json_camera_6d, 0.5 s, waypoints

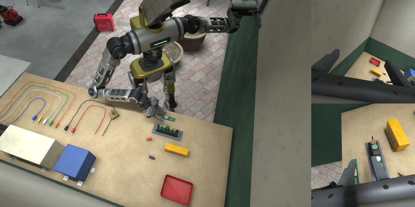R 42 72 1049, 71 54 45, -31 82 -49, 40. L 400 -348 811, 2 95 -32, -100 -1 -7, 110. Base. Camera 1053, -2 -52 -85
{"right": {"position": [0.042, 0.072, 1.049], "rotation": [0.633, -0.207, -0.746, -0.305, 0.819, -0.487], "gripper": 0.040}, "left": {"position": [0.400, -0.348, 0.811], "rotation": [0.071, -0.320, -0.945, -0.997, -0.006, -0.073], "gripper": 0.110}, "base": [0.000, 0.000, 0.000]}

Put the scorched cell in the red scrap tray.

{"right": {"position": [0.032, 0.105, 1.029], "rotation": [0.656, -0.189, -0.730, -0.306, 0.818, -0.487], "gripper": 0.040}, "left": {"position": [0.400, -0.349, 0.811], "rotation": [0.071, -0.320, -0.945, -0.997, -0.005, -0.073], "gripper": 0.110}, "base": [0.000, 0.000, 0.000]}
